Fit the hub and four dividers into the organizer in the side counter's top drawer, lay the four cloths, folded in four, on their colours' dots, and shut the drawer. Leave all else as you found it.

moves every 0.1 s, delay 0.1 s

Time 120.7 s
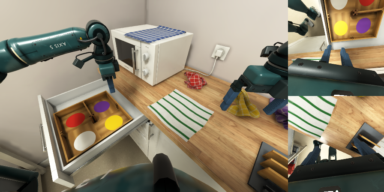C542 R576562302500600500599500486110e630526254 L466574343500600500464500593030e401531306 E508542

B500500498
B500500493
B500500485
L501500500500499500500 B500500476
B500500467
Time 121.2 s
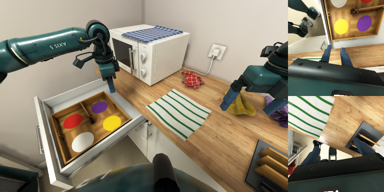C542 R576562302500600500599500486110e630526254 L467574343500600500463500593030e401531306 E508542

B500500459
B500500452
B500500445
B500500440
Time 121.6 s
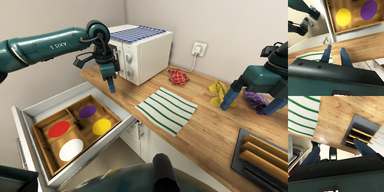C542 R576562302500600500599500486110e630526253 L467574343500600500463500593030e401531306 E508542

B500501434
B500501428
B500500424
B500500421
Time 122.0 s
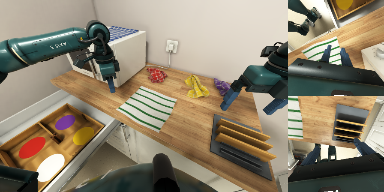C542 R576562302500600500599500486110e629526257 L467574343500600500463500593030e399531303 E508542

B500500418
B501500417
B501500416
B500500415
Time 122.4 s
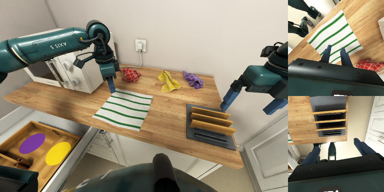C542 R576562302500600500599500486110e630526253 L467574343500600500463500593030e401531306 E508542

B500500415
B500501418
B500501421
L499500500 B500500423
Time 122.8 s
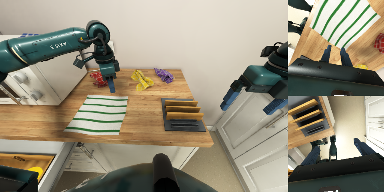C542 R576562302500600500599500486110e630526253 L467574343500600500463500593030e401530306 E508542

B500500428
B500500432
B500500439
B500500444
